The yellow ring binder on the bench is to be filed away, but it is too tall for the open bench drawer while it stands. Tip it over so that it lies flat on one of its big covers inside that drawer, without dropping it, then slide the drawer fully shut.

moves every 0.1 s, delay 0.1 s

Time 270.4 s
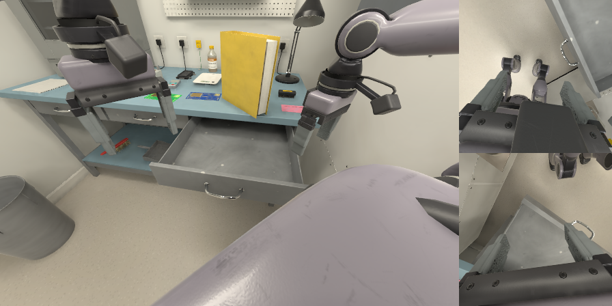C542 R550565322499600500417500444094e612503284 L462547302500600500583500556094e419504245

hold
R500500503501498499500
R500499509502495496500
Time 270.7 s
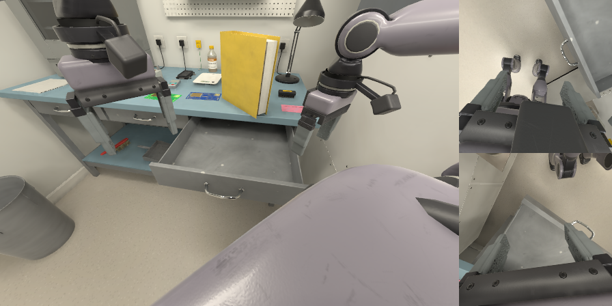C542 R550565323500600501418500443094e612503285 L462547302500600500583500556094e419504245

R499499515503492494500
R499499520505490492500
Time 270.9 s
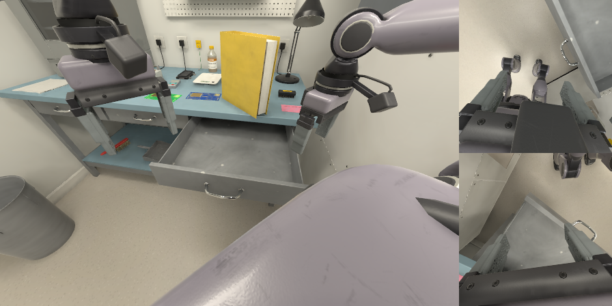C542 R550564326504600503421505439094e610502288 L462547302500600500583500556094e419504245

R500499523506488491500
R500498524506487490500
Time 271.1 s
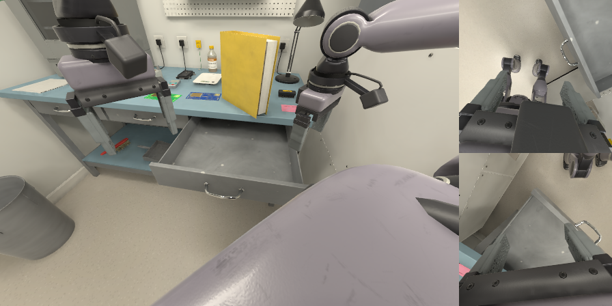C542 R550564331511599508428513432094e606500291 L462547302500600500583500556094e419504245

R500498525507487489500
R501498525507487489500
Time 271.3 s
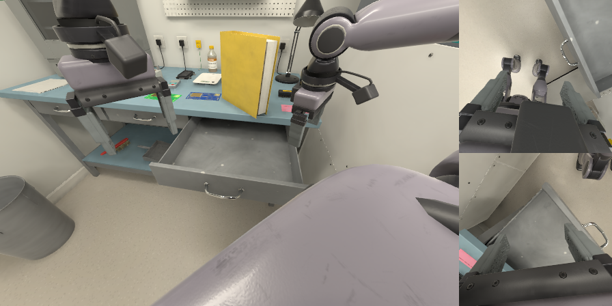C542 R550564335516598512434520428094e604499292 L462547302500600500583500556094e419504245

R501497524507487490500
R501498523507486490500
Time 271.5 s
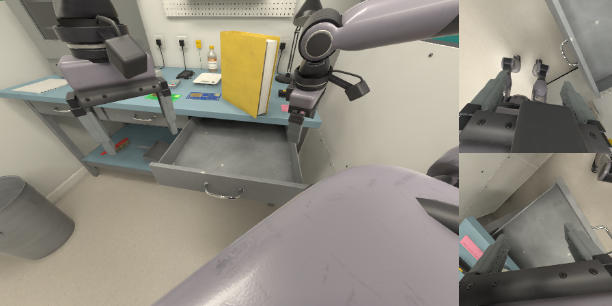C542 R551563340523595519443529423094e600496295 L462547302500600500583500556094e419504245

R501498523507486489500
R501497523507487489500
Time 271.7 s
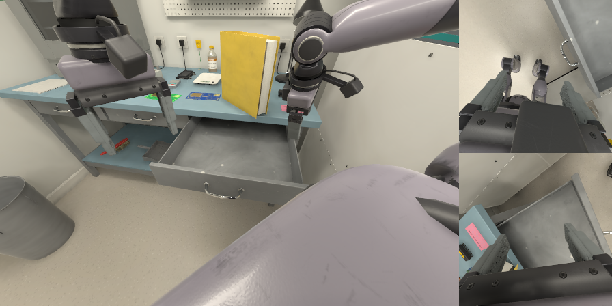C542 R551563346529591528457539419094e596494297 L462547302500600500583500556094e419504245

R501497522507487490500
R500498520507487490500
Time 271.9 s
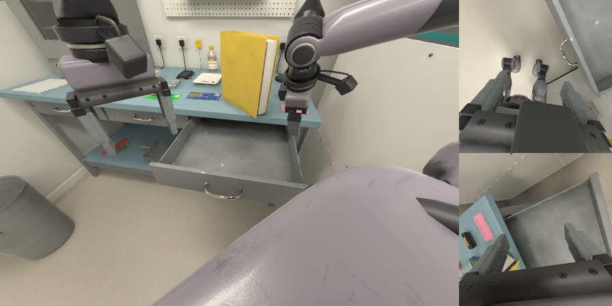C542 R551562351533587536469546417094e593492298 L462547302500600500583500556094e419504245

R500498520507487489500
R500498519507487489500e495503508
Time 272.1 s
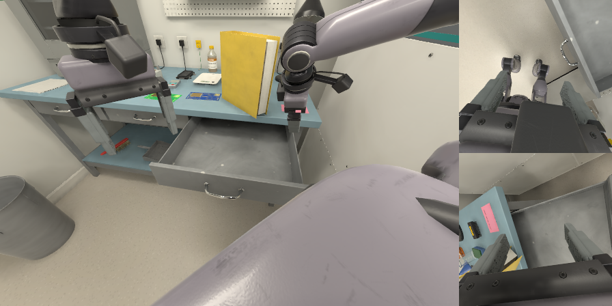C542 R551562354536583542478551417094e592492299 L462547302500600500583500556094e419504245

R501497518507487489500e499506508
R501498518506487489500
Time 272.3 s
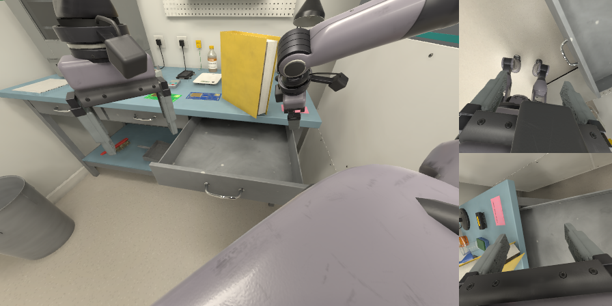C542 R552561360539576552494558419094e590492301 L462547302500600500583500556094e419504245

R500497517506487489500
R500497516507487490500e498501503
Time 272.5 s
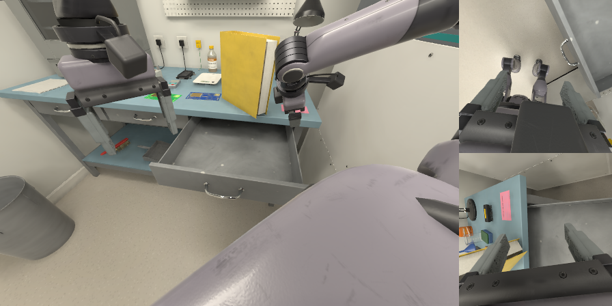C542 R552560363540571559507561421094e589492302 L462547302500600500583500556094e419504245

R500497515507487490500e504508506
R500498514506487489500e504509506
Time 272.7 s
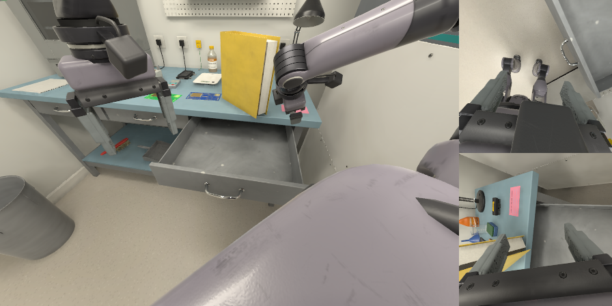C542 R552560367539564566519564426094e589494303 L462547302500600500583500556094e419504245

R500498514506487489500
R499497513506487489500
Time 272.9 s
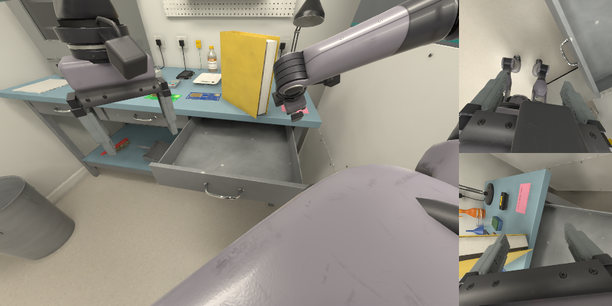C542 R552559370537558572532565431094e590495304 L462547302500600500583500556094e419504245

R499497512506487489500
R499497511506487489500
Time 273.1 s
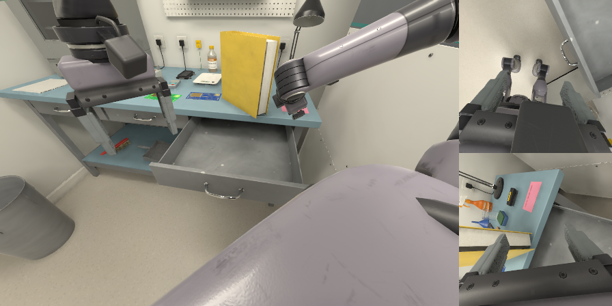C542 R551558373535552578544565438094e589494304 L462547302500600500583500556094e419504245

R499497511506487489500
R498497511506487489500
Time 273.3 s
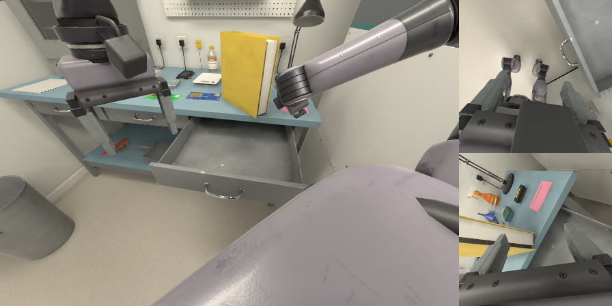C542 R551558375531545584555563446094e589494304 L462547302500600500583500556094e419504245

R498497510506487489500
R498497509505487489500
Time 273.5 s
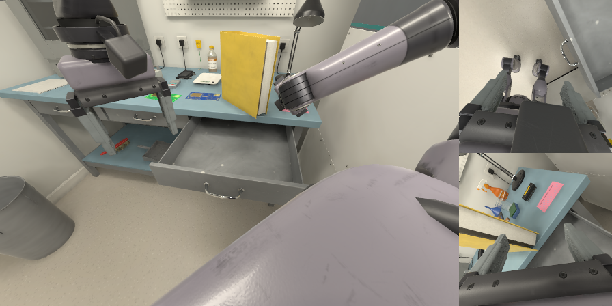C542 R551557377526539588565560454094e590494304 L462547302500600500583500556094e419504245

R498497509505487490500
R498497508505487489500
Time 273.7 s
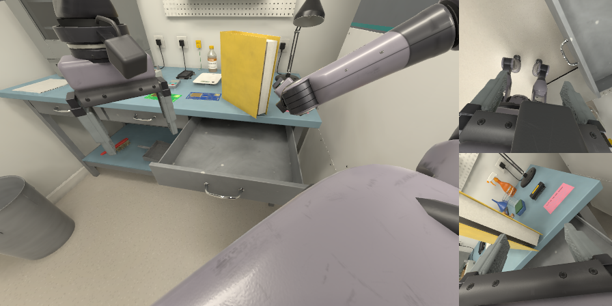C542 R551556379520533592574556463094e591494303 L462547302500600500583500556094e419504245

R498498508505486489500
R498497508504486489500
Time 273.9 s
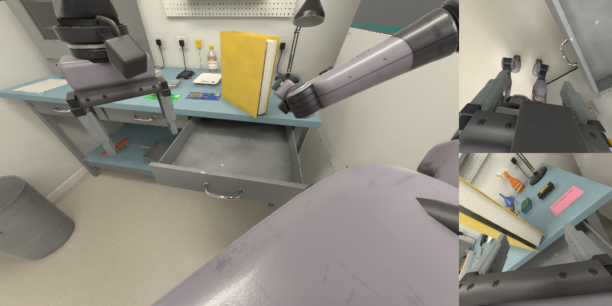C542 R550556381513529595582550474094e592495302 L462547302500600500583500556094e419504245

R498497508504487489500
R497497508504487489500
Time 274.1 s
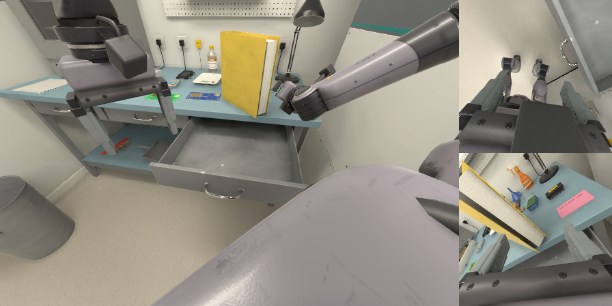C542 R550555383506525597589543484094e593494301 L462547302500600500583500556094e419504245

R497498508504487489500
R497498507504486489500
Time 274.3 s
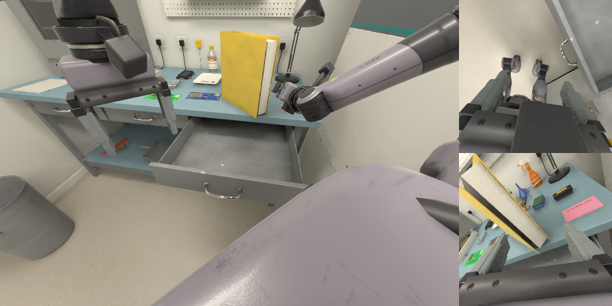C542 R549555385498522598593536494094e594495300 L462547302500600500583500556094e419504245

R497497507503486489500e502497494
R498497508502487488500
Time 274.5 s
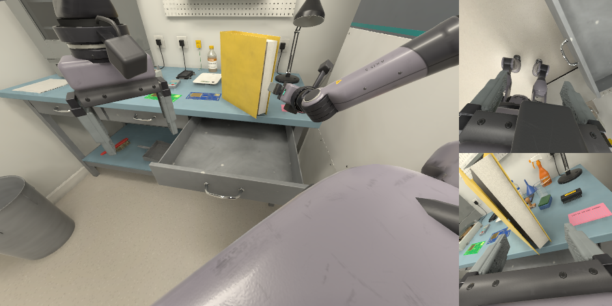C542 R548554386489520597596528505094e595494299 L462547302500600500583500556094e419504245

R497497508502487488500
R497497508502486489500
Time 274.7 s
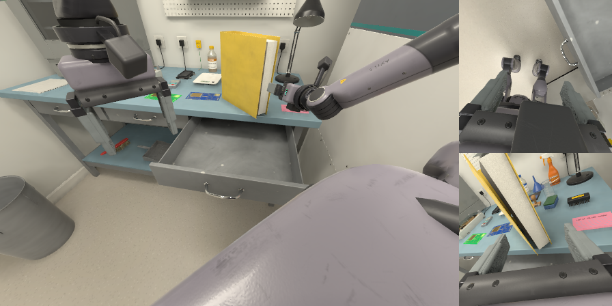C542 R548553388482520596597519514094e595494298 L462547302500600500583500556094e419504245

R498498508501487489500
R498498508501488490500
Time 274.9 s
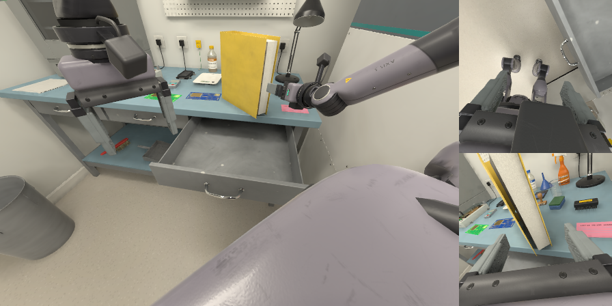C542 R547553390474521594596510524094e597494297 L462547302500600500583500556094e419504245

R498498506500490491500
R500499505500492493500
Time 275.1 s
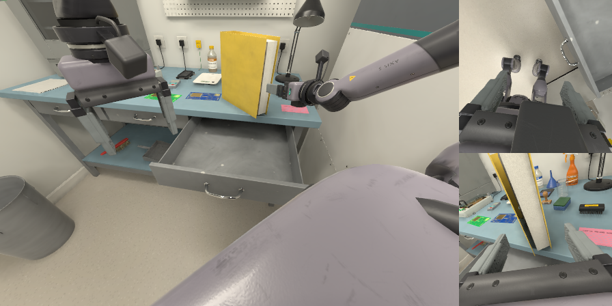C542 R547553391468523592595503532094e598495296 L462547302500600500583500556094e419504245

R500499503500495496500
hold
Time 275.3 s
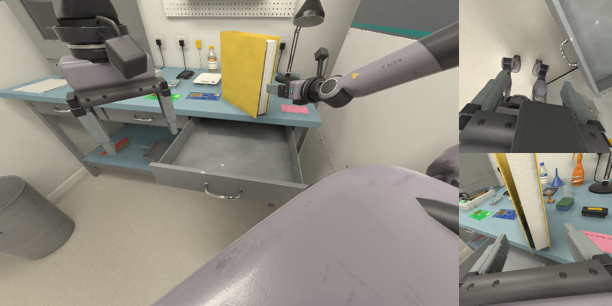C542 R547553392465524590593500536094e599496295 L462547302500600500583500556094e419504245

hold
R499500502
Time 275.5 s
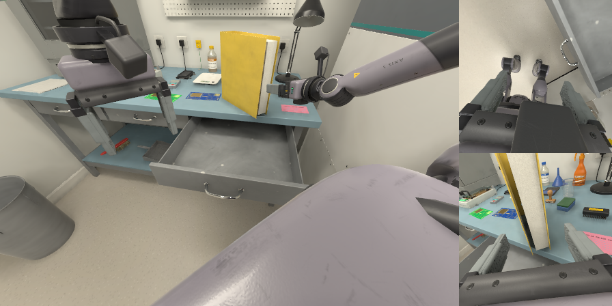C542 R547552392465524590593500536094e599496295 L462547302500600500583500556094e419504245

R497502511502499501500
R493505522504498502500
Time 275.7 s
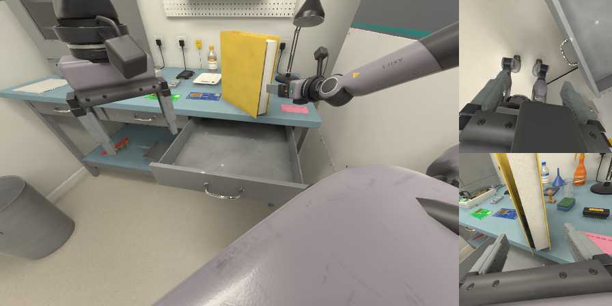C542 R546553394464523590593500537094e600497297 L462547302500600500583500556094e419504245

R490507530505497502500
R487507533506496503500
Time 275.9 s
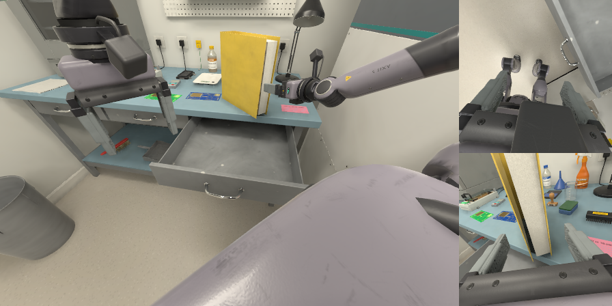C542 R544554400462520590592500539094e600504302 L462547302500600500583500556094e419504245

R485504530506496503500e501535524
R486503526505496503500e497529520
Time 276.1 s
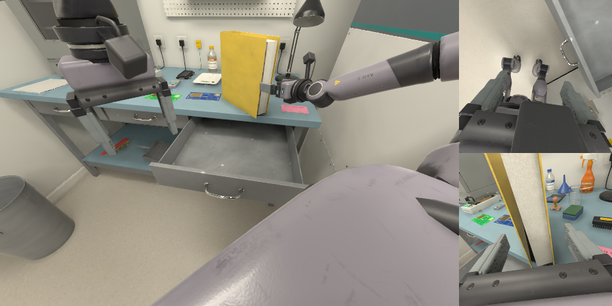C542 R541556407459515590591500542094e601512307 L462547302500600500583500556094e419504245

R485501523505496502500
R486500523506496503500
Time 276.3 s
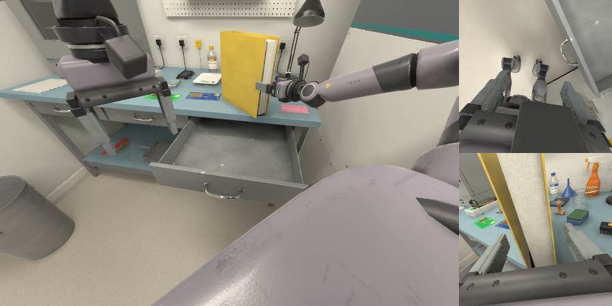C542 R538556412456511589590500544094e600517311 L462547302500600500583500556094e419504245

R486500523505496503500
R486501522504497502500
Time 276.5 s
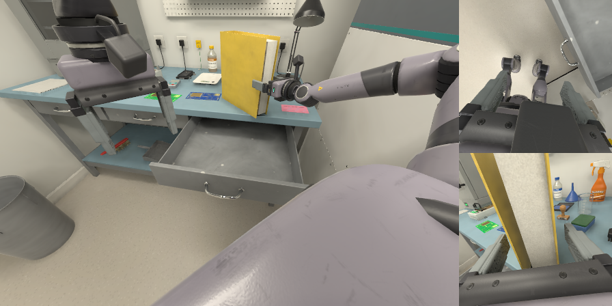C542 R535556417453507588588500547094e598522315 L462547302500600500583500556094e419504245

R485500521504497502500
R486501520503496502500
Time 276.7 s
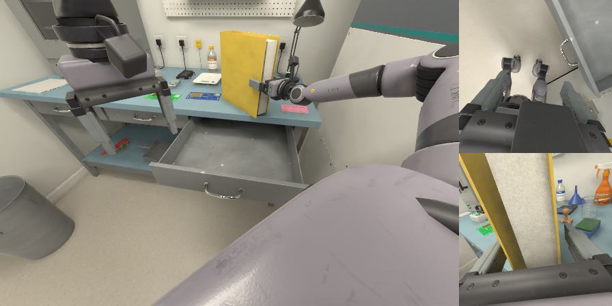C542 R532556422451503587587500549094e593523319 L462547302500600500583500556094e419504245

R489502518502497502500
R491501514502498502500
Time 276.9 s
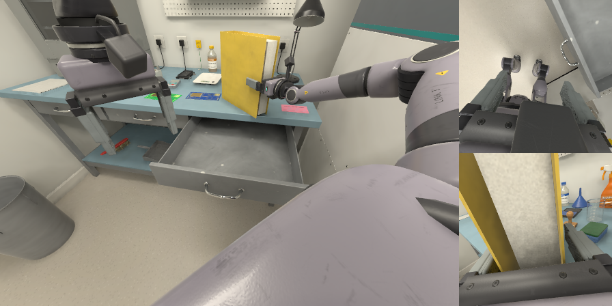C542 R530556426449501586586500551094e589525322 L462547302500600500583500556094e419504245

R494499508e487499507
R498500502
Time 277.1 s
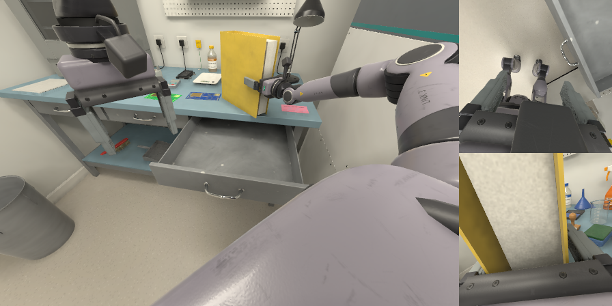C542 R528556428448500585585500552094e586525323 L462547302500600500583500556094e419504245

hold
R500500500
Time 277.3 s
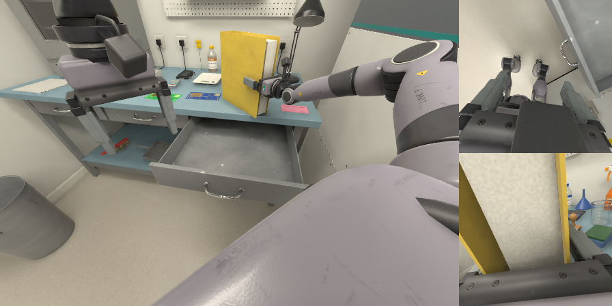C542 R528556428448500586586500552094e586525324 L462547302500600500583500556094e419504245

R500500500500500500460
R500500500500500500460
R500500500500500500460
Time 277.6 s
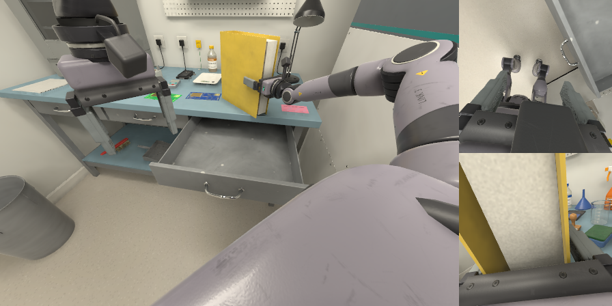C542 R528556428448500586586500552094e586525323 L462547302500600500583500556094e419504245

hold
R501500501500500500460
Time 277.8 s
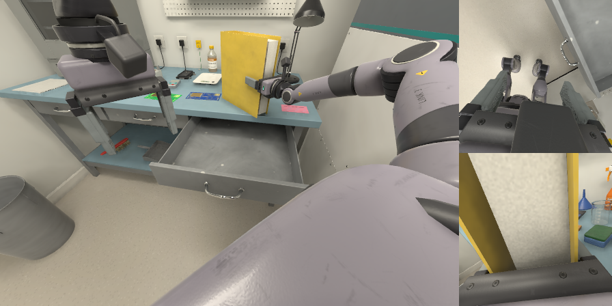C542 R528556428448500585585500552073e586525324 L462547302500600500583500556094e419504245

R501500501500500500490
R501500500500500500490
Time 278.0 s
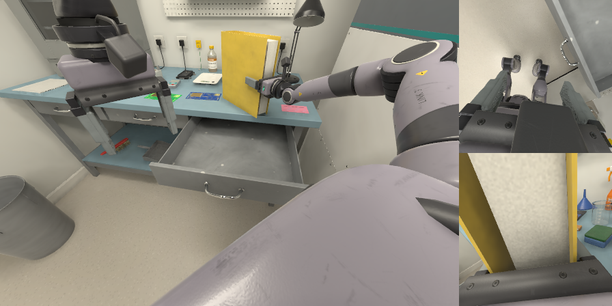C542 R528556428447500585585500553073e586525324 L462547302500600500583500556094e419504245

R501498497500498499490
R501496493500495498500
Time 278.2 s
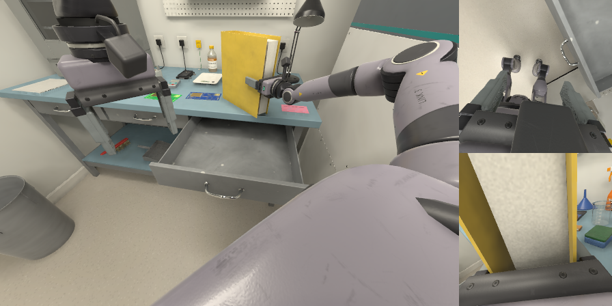C542 R528556428446500584584499554073e587525323 L462547302500600500583500556094e419504245

R498493489501492495500
R494490487503489493500
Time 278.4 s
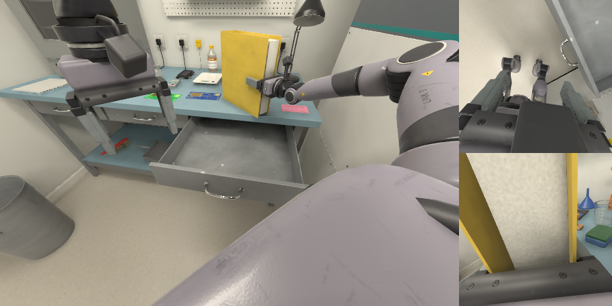C542 R528556426442502581581496558073e589524322 L462547302500600500583500556094e419504245

R491487486505488492500
R491486486506488491500
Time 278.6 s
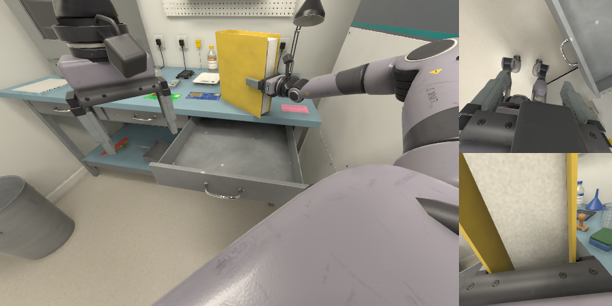C542 R526554423435505576575489565073e590523321 L462547302500600500583500556094e419504245

R489486486506488490500
R488487486507488490500
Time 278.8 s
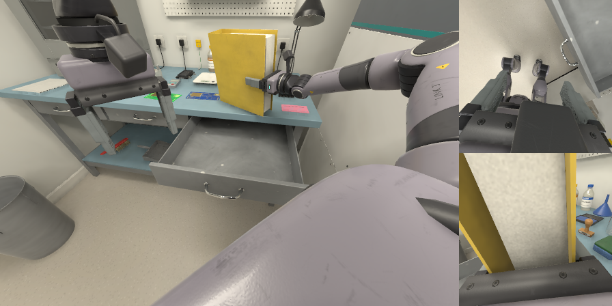C542 R524552420429507570568480571073e589519320 L462547302500600500583500556094e419504245

R488490485508489490500
R488493484509489490500
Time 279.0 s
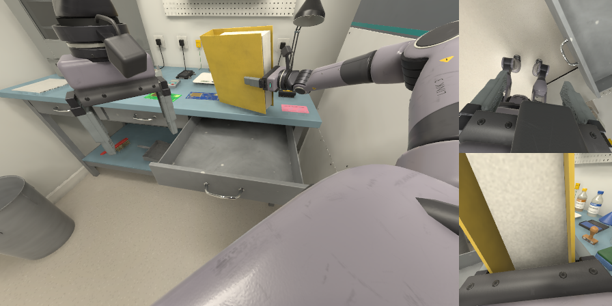C542 R522550417424510565560470574073e588517320 L462547302500600500583500556094e419504245

R488494484509489490500
R488495484509489491500
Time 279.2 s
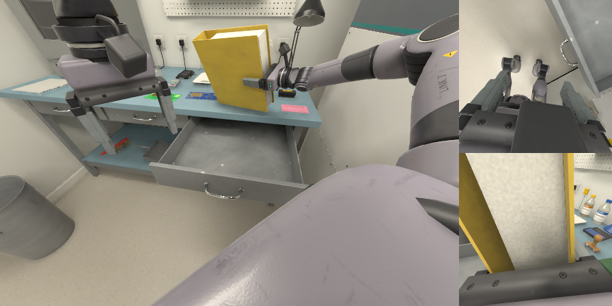C542 R519549414420512559551460576072e587514319 L462547302500600500583500556094e419504245

R489496484510490491500
R490497483510490491500
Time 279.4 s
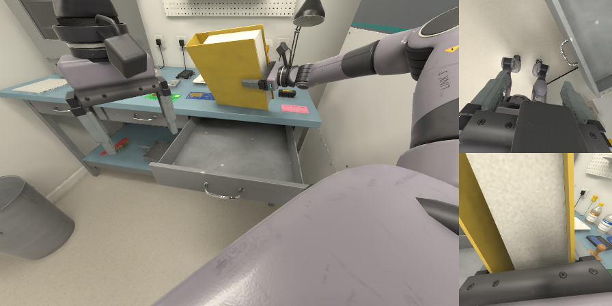C542 R517549410417514554541450576072e586513319 L462547302500600500583500556094e419504245

R491498482510490492500
R493499482510490493500
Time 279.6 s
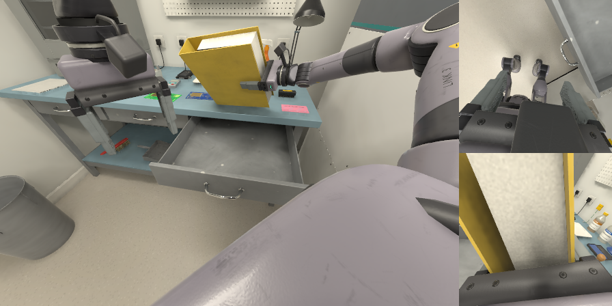C542 R515549407414517549531441575072e586511318 L462547302500600500583500556094e419504245

R494500482510490494500
R495500482510489494500
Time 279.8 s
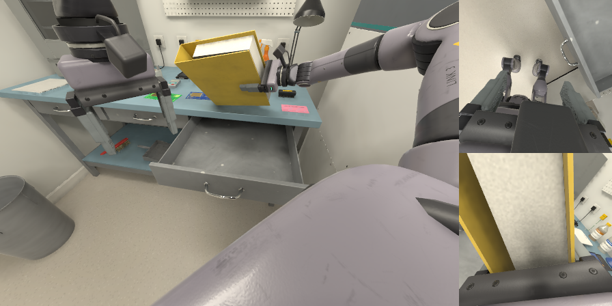C542 R513549403412518544522433571072e586510317 L462547302500600500583500556094e419504245

R495501482510489494500
R496502483510490494500
